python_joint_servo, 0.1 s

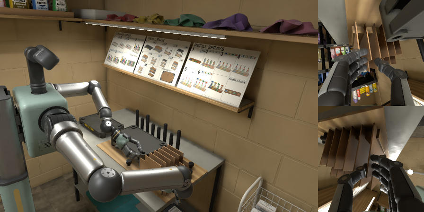R joints -7 83 -2 82 -63 51 -86, 465 -459 897, 31 80 -52, -95 21 -24, 2, tips 0 -11 145, 23 8 147, 0 8 146, -23 8 146. L joints 89 9 -108 114 -20 -44 4, 463 -232 922, 46 -71 -53, 89 39 25, 15, tips 0 17 145, 23 -16 147, 0 -16 147, -23 -16 147. Torso joints 676. Base. Camera -122 -1073 1619, 60 71 -37, 78 -63 6
right.servo_j([-0.121, 1.449, -0.033, 1.439, -1.093, 0.889, -1.497])
right.gripper.move(0.002)
right.move_thumb(0.000, -0.011, 0.145)
right.move_index(0.023, 0.008, 0.147)
right.move_middle(0.000, 0.008, 0.146)
right.move_ring(-0.023, 0.008, 0.146)
left.servo_j([1.556, 0.159, -1.890, 1.988, -0.350, -0.761, 0.062])
left.gripper.move(0.015)
left.move_thumb(0.000, 0.017, 0.145)
left.move_index(0.023, -0.016, 0.147)
left.move_middle(0.000, -0.016, 0.147)
left.move_ring(-0.023, -0.016, 0.147)
torso.move(0.676)
base.move(0.000, 0.000, 0.000)

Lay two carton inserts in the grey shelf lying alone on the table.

right.servo_j([-0.113, 1.456, -0.042, 1.440, -1.094, 0.897, -1.496])
right.gripper.move(0.000)
right.move_thumb(0.000, 0.004, 0.138)
right.move_index(0.023, 0.001, 0.144)
right.move_middle(0.000, 0.001, 0.144)
right.move_ring(-0.023, 0.001, 0.144)
left.servo_j([1.555, 0.159, -1.891, 1.988, -0.348, -0.762, 0.061])
left.gripper.move(0.016)
